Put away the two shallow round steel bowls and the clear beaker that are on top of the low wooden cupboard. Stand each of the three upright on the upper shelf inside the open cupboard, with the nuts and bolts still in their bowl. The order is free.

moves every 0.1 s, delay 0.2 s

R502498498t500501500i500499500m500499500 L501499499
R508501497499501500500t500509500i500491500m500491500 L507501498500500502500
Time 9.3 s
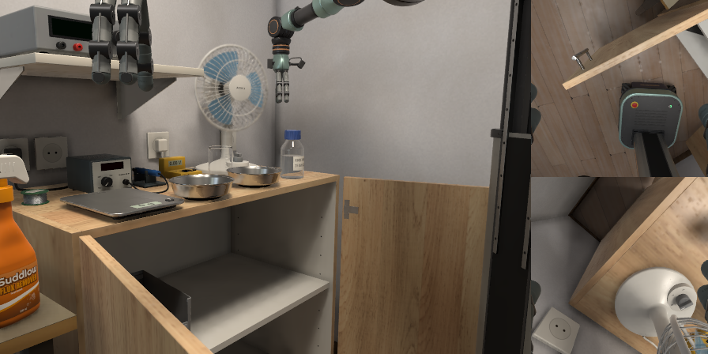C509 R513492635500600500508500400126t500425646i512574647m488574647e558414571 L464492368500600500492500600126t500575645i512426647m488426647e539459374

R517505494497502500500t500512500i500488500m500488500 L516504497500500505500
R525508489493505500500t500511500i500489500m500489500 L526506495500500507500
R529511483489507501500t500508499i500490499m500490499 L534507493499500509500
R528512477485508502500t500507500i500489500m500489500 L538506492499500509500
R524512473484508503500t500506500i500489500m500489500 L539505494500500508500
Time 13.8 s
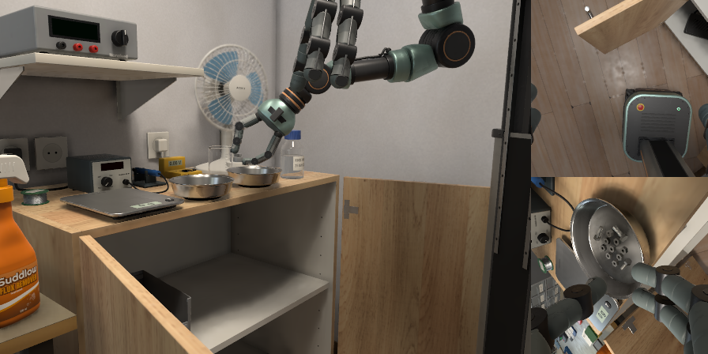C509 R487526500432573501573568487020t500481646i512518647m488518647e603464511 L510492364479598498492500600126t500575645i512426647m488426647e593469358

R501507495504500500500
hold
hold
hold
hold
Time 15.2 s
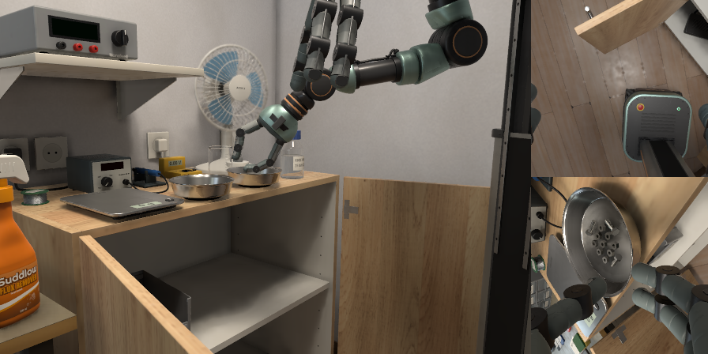C509 R487530496432573507573568493020t500481646i512518647m488518647e603466499 L510492364479598498492500600126t500575645i512426647m488426647e594469358

R489524506
R492523503
R494521502
R496516501
R497511500
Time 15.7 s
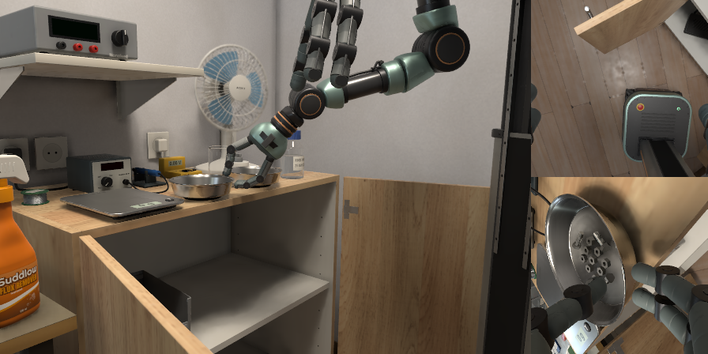C509 R482542499432573507573568493020t500481646i512518647m488518647e595469501 L510492364479598498492500600126t500575645i512426647m488426647e594469358

R499506500
L501499500
hold
hold
Rt500506500i500494500m500494500
hold
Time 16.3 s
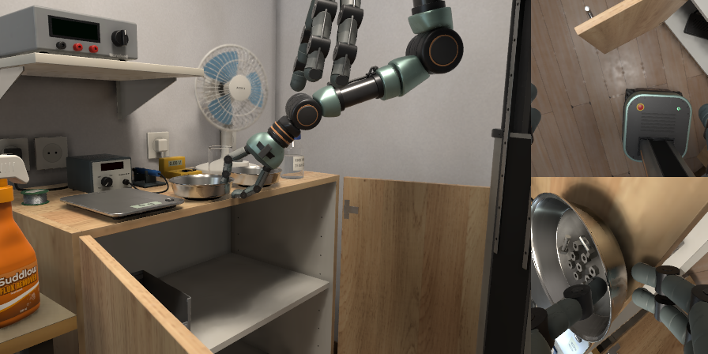C509 R480545499432573507573568493020t500481646i512518647m488518647e592469501 L510492364479598498492500600126t500575645i512426647m488426647e594469358

Rt500506500
Rt500506500i500494500m500494500
Rt500506500i500494500m500494500
Rt500506500i500494500m500494500
Rt500505500i500494500m500494500
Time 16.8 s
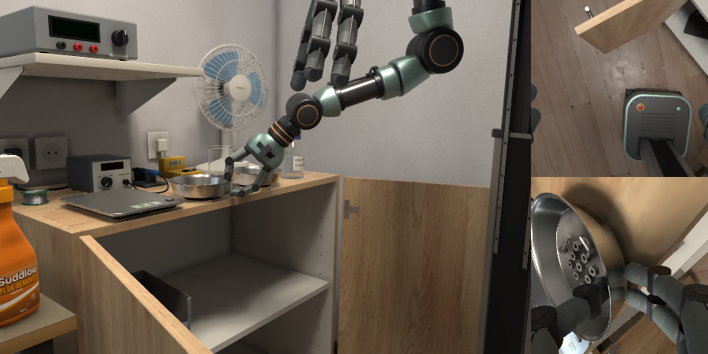C509 R481545499432573507573568493003t500490646i512510647m488510647e593469501 L510492364479598498492500600126t500575645i512426647m488426647e594469357

Rt500510495i500492496m500492496
Rt500520487i500485491m500484491
Rt500528481i500479487m500478487
Rm500480488
Ri500479489m500480489
R501495500
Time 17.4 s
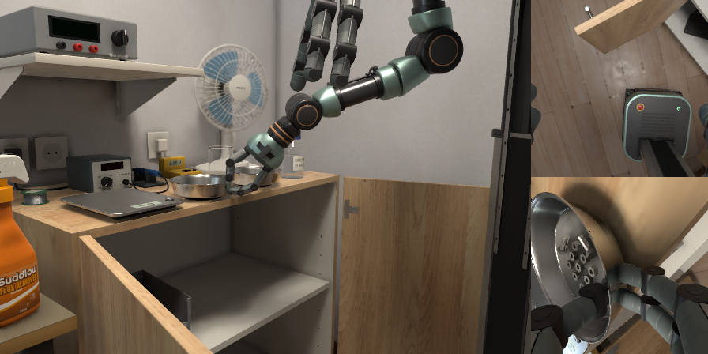C509 R481545499432573507573568493000t500493645i512507646m488506646e592469501 L510492364479598498492500600126t500575645i512426647m488426647e594469357

R501489500
R503483500
R505477500
R506478499500499501500
R505487499
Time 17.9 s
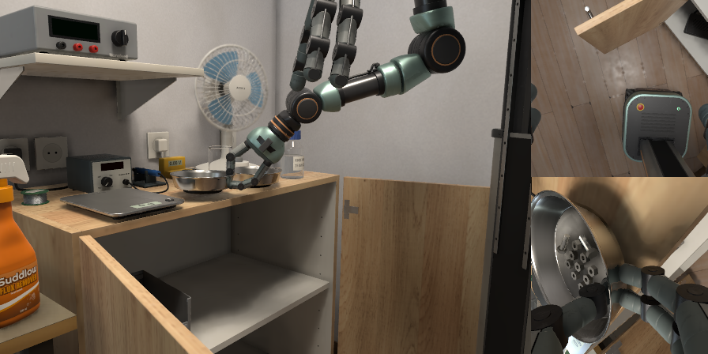C509 R481541499433574507573568493000t500493645i512507646m488506646e594469501 L510492364479598498492500600126t500575645i512426647m488426647e594469357

R502496500
hold
hold
hold
R512489499
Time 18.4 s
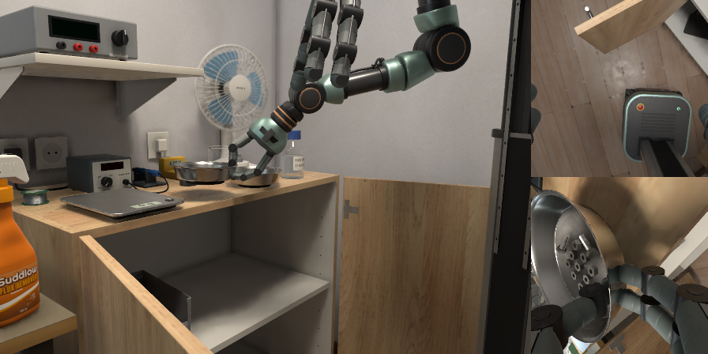C509 R482537499433574506573568493000t500493645i512507646m488506646e597468502 L510492364479598498492500600126t500575645i512426647m488426647e594469357

R526482497
R540483495500500499500
R550488494499500498500
R554497493499499498500
R555505493500498498500
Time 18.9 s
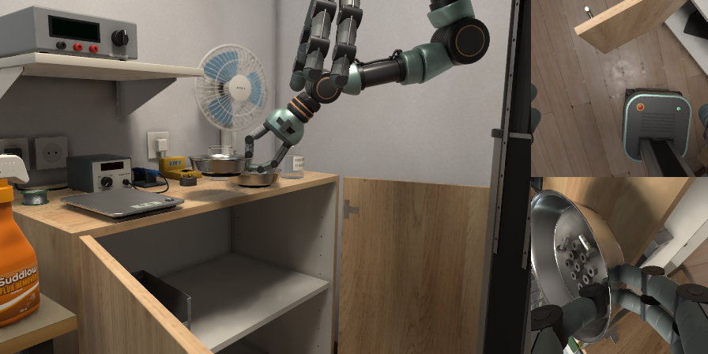C509 R497531497435575506575566493000t500493645i512507646m488506646e611462500 L510492364479598498492500600126t500575645i512426647m488426647e594469357

R553512492500498498500
R546514492500497499500
R538518491500496500500
R528519492500496501500
R516517495500497501500
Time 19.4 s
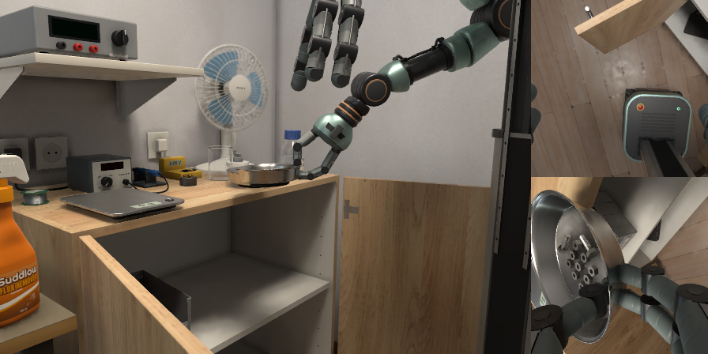C509 R521536493437578503578563496000t500493645i512507646m488506646e626452496 L510492364479598498492500600126t500575645i512426647m488426647e594469357

R509514497500498500500
R502507499
hold
R500499500
hold
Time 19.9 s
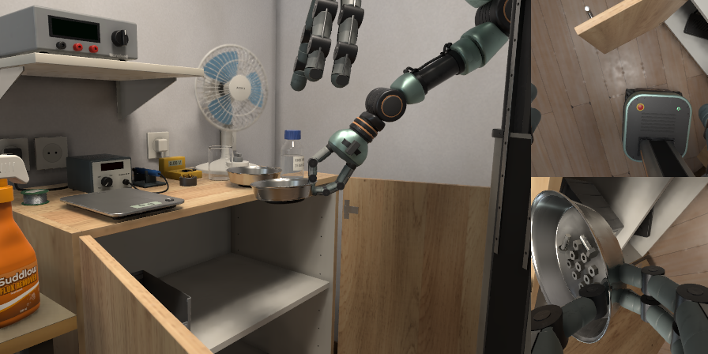C509 R527544491437578501578563499000t500493645i512507646m488506646e627450495 L510492364479598498492500600126t500575645i512426647m488426647e594469358

hold
R500501500 L501502500
R500506500e500507501 L501507500e499508500
R500512500e501514501 L500513500e498515500
R501517500e502519501 L500517501e498521500
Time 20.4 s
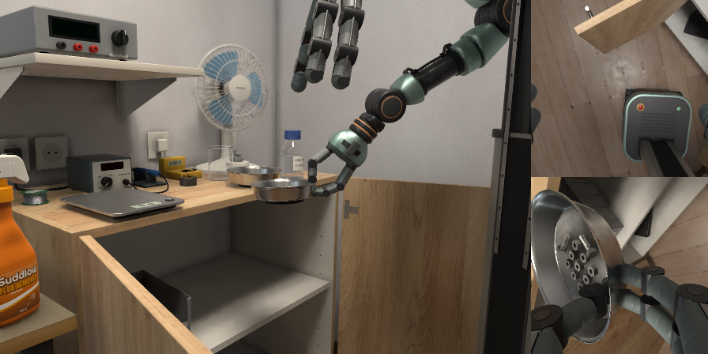C509 R527545491437578501578563499000t500493645i512507646m488506646e627452495 L510493364479598498492500600126t500575645i512426647m488426647e594470358

R501520500e501521501 L500521500e499522501
R501525500e499523501 L501526500e501522502
R500526500e498523501 L501527500e502522502
R500523500e499523501 L501524500e501522501
R500519500e501521501 L500520500e499522500
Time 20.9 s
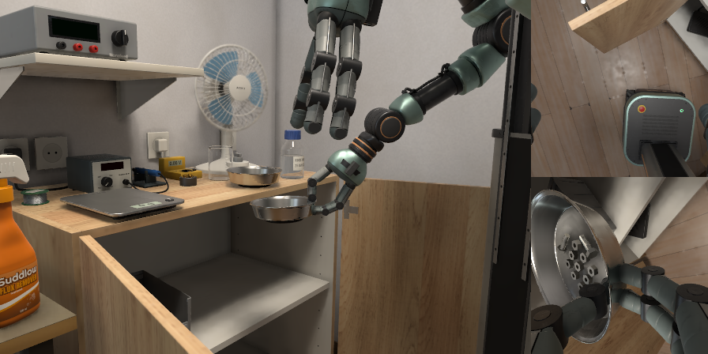C509 R527556491437578501578563499000t500493645i512507646m488506646e627461495 L510504364479598498492500600126t500575645i512426647m488426647e594479358

R501519500500500501500e501520501 L500520500e499522500
R501521500t500527483m500481491e501521501 L500521500e499522500
R501521500e500521501 L501521500e500521500
R500521500e500521501 L501521500e500521501
R500518500e501520501 L501519500e499521500
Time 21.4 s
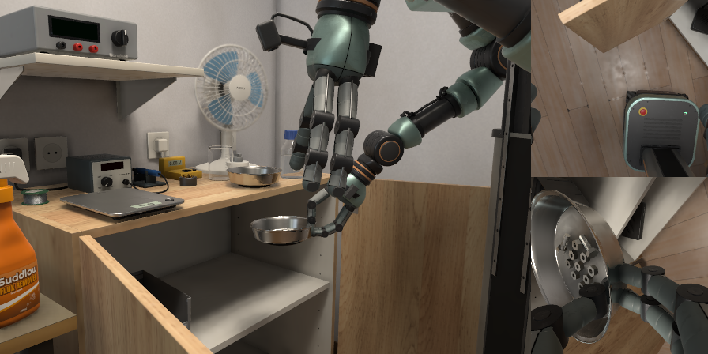C509 R527570491437578501578563499000t500493645i512507646m488506646e626475495 L510518364479598498492500600126t500575645i512426647m488426647e594493358

R500519500e501521501 L500520501e499522500
R501519500e501520500 L500520500e499521500
R501519500e501520500 L500520500e499521500
R501520500e501521501 L501522500e500522500
R500520500e501521501 L501521500e500522500
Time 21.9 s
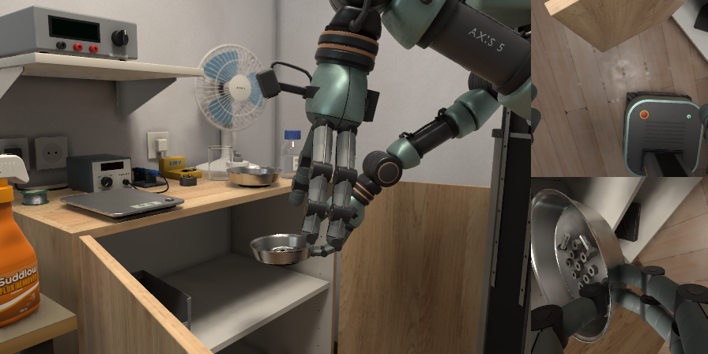C509 R527580491437578501578563499000t500493645i512507646m488506646e626484495 L510528364479598498492500600126t500575645i512426647m488426647e594502358

R500521500e500521501 L501521500e500521500
R500520500e500521501 L500520500e499521500
R501519500e501520501 L500520500e499521500
R501516500e502519500 L500517500e498521499
R501513500e504517500 L501513500e496521498
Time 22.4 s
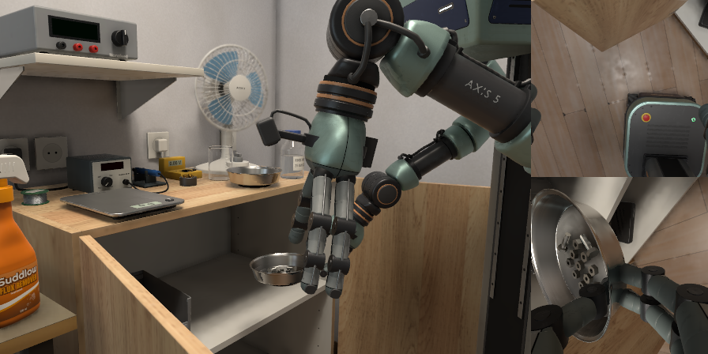C509 R527592491437578501578563499000t500493645i512507646m488506646e627498495 L510540364479598498492500600126t500575645i512426647m488426647e594515358

R500507500e502512500 L501508500e497514498
hold
hold
hold
hold
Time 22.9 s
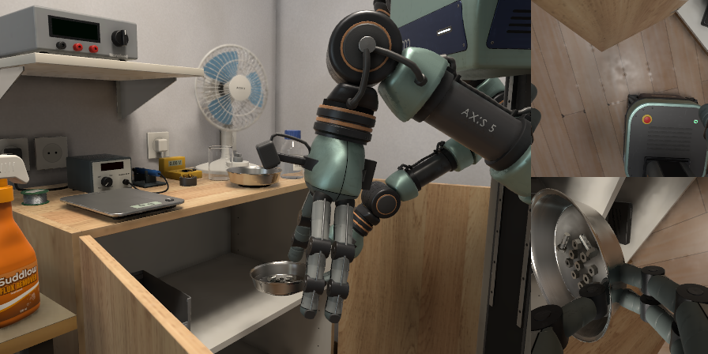C509 R527596491437578501578563499000t500493645i512507646m488506646e627503495 L510544364479598498492500600126t500575645i512426647m488426647e593521357

R497509506500502501500
R492519513500504501500
R484525523500507501500 L500500501
R478525532500510501500
R474525539500512501500
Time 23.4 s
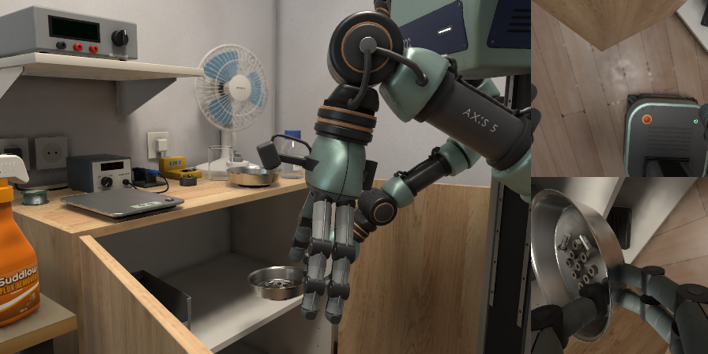C509 R524603496437578504577563494000t500493645i512507646m488506646e622508499 L510544364479598498492500600126t500575645i512426647m488426647e594521357

R473524541500514500500
R472522542500515500500
R473521542501516500500
R474522541501516501500
R476523538500515501500
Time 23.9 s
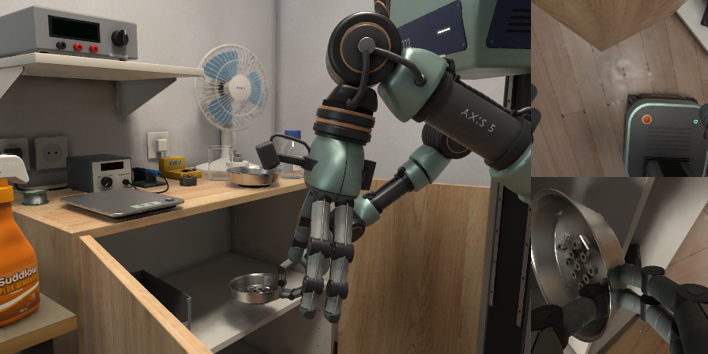C509 R509617518440578520574563475000t500493645i512507646m488506646e603517509 L510544364479598498492500600126t500575645i512426647m488426647e594521358

R480522534500513500500
R484519527500510500500
R489518519501507501500
R494516510501504501500
R499512503
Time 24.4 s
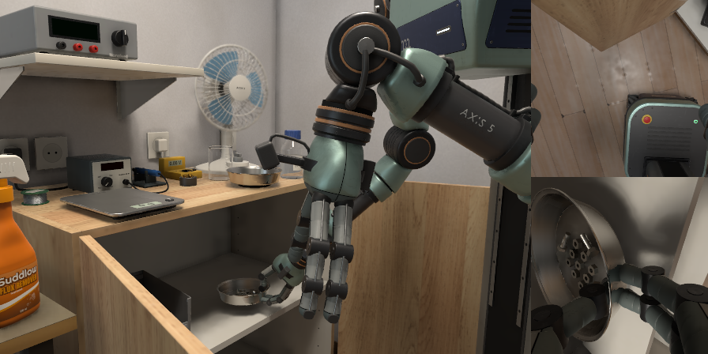C509 R499629535445578532567563461000t500493645i512507646m488506646e582522512 L510544364479598498492500600126t500575645i512426647m488426647e594521358

R500507501500501500500
hold
hold
R501499500
hold
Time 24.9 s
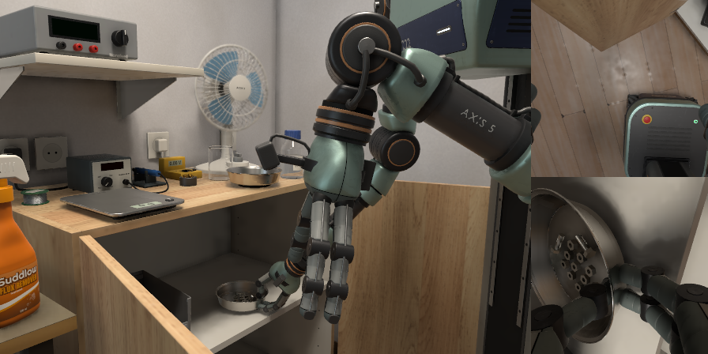C509 R498633536446578533566563460000t500493645i512507646m488506646e576523510 L510544364479598498492500600126t500575645i512426647m488426647e594521358

Rt500520488i500483492m500485493
R500499500t500507497i500494498m500495498
Rt500499500i500501500m500501500
Rt500498500i500503500m500502500
Rt500498499i500504500m500503500
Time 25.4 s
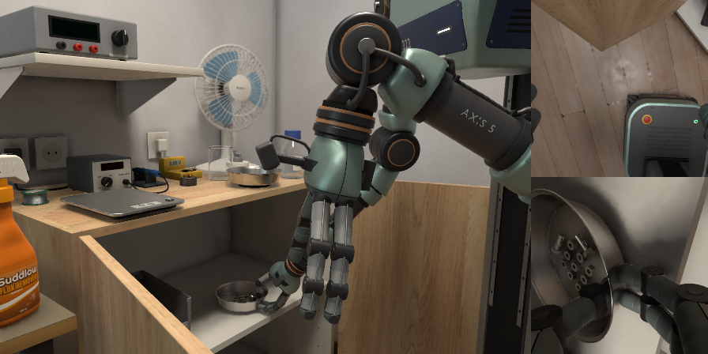C509 R498633536446578533566563460000t500492645i512507646m488507646e576523510 L510544364479598498492500600126t500575645i512426647m488426647e594521358

Rt500497499i500504500m500504500
R500498501t500491500i500509500m500510500
R502494500
R504488498
R508476496501502501500
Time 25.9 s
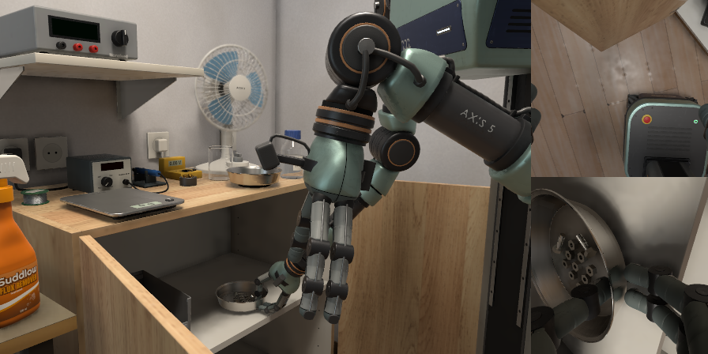C509 R498632536446578533566563460011t500485645i512513646m488513646e576523510 L510544364479598498492500600126t500575645i512426647m488426647e594521358

R511465494501504502500
R515457492501508503500
R518452492502512504500
R519451493502515504500
R519449494502517502500
